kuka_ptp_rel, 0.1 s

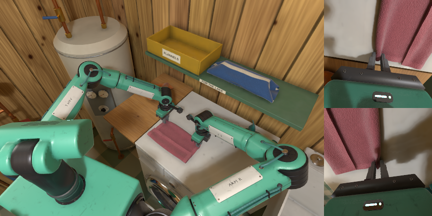R joints 109 45 -127 108 -83 65 -16, 555 -251 17, 0 -1 -100, 96 -28 0, 13. L joints 106 4 -126 79 115 -61 136, 630 -21 15, 0 1 -100, -96 28 0, 15. Torso joints 587. Base. Camera 11 -306 899, 59 29 -75, 41 -91 -3

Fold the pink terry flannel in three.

R: GRIP(10.4)
L: GRIP(12.1)
